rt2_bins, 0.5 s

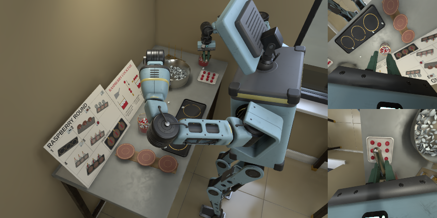R 373 -441 1005, -15 5 -99, 94 32 -13, 15. L 438 181 1187, 0 -1 -100, 71 70 0, 25. Base. Camera 81 900 1970, 27 -62 -74, -91 -42 1

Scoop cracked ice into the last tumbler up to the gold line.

0 131 121 137 156 136 129 255 128 128 128 128 128 128 198 128 128 128
